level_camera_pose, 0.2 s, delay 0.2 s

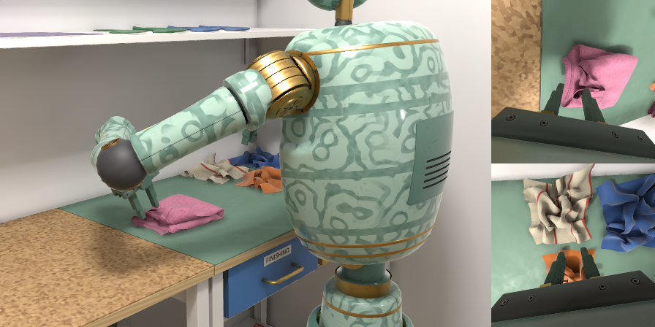R 8 389 1875, -18 98 11, 48 -1 88, 30. L -239 456 1375, 26 92 31, 63 -40 66, 35. Base. Camera 1312, 0 24 97, 100 0 0
R502597719482598511548499588030 L440614594526592531563460566035 B500500500

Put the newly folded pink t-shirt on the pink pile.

L441608593517596520566473570044
